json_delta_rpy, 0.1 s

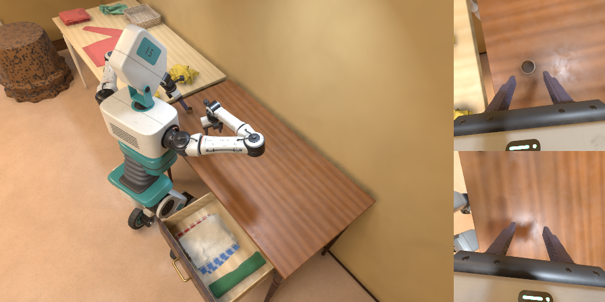R 351 -183 909, 23 19 -95, 81 -58 9, 66. L 466 130 866, 37 -13 -92, -39 -92 -2, 67. Base. Camera -570 -855 2118, 54 34 -77, 56 -82 3

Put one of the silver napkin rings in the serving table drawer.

{"right": {"position": {"x": -0.6, "y": 1.0, "z": 0.2}}, "left": {"position": {"x": 0.7, "y": 0.0, "z": -0.6}, "rotation": {"roll": -0.1, "pitch": -0.2, "yaw": 0.5}}}
